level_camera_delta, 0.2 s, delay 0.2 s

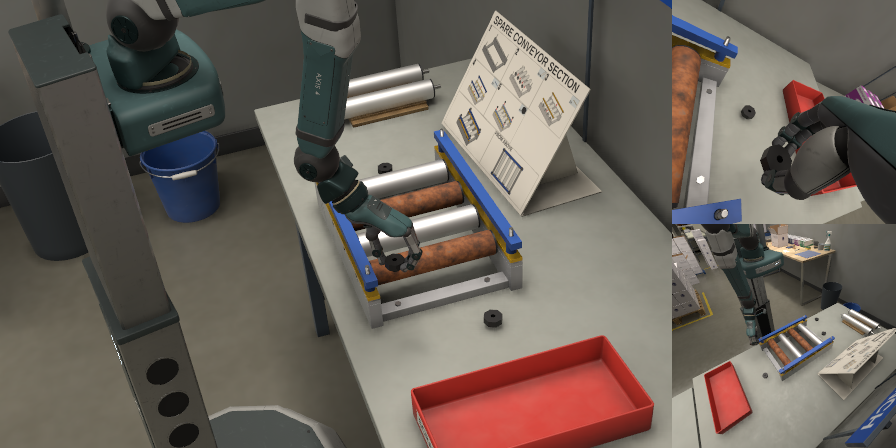R -24 1050 1262, 0 100 0, 92 0 -38, 27, tips 15 27 124, 24 69 125, 7 68 125. Base. Camera 1220, -7 60 79, 99 12 0

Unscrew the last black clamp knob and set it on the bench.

R550561474500501500485t502520495i499490498m500490497 B500500500
